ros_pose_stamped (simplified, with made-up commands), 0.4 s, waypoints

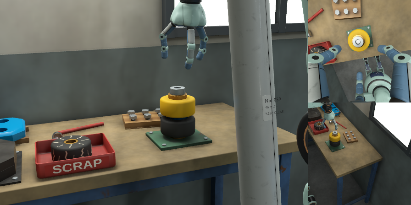R 438 81 252, 17 3 -98, -67 -73 -14, 98, tips 0 -58 147, 50 28 147, -49 28 147. Base. Camera -443 477 377, 91 -32 -25, -33 -94 -2
pose: {position: {x: 0.4376, y: 0.0806, z: 0.2518}, orientation: {x: -0.927, y: 0.366, z: -0.073, w: 0.047}}
gripper: {position: 0.0983}
thumb: {thumb_x: 0.0000, thumb_y: -0.0576, thumb_z: 0.1465}
index: {index_x: 0.0495, index_y: 0.0284, index_z: 0.1470}
middle: {middle_x: -0.0492, middle_y: 0.0284, middle_z: 0.1468}
base: {forward: 0.0000, left: 0.0000, turn_left: 0.000}

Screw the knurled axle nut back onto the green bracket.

pose: {position: {x: 0.3471, y: 0.0648, z: 0.2768}, orientation: {x: -0.917, y: 0.361, z: -0.147, w: 0.089}}
gripper: {position: 0.0997}
index: {index_x: 0.0498, index_y: 0.0284, index_z: 0.1467}
middle: {middle_x: -0.0500, middle_y: 0.0287, middle_z: 0.1467}
base: {forward: 0.0000, left: -0.0004, turn_left: 0.000}
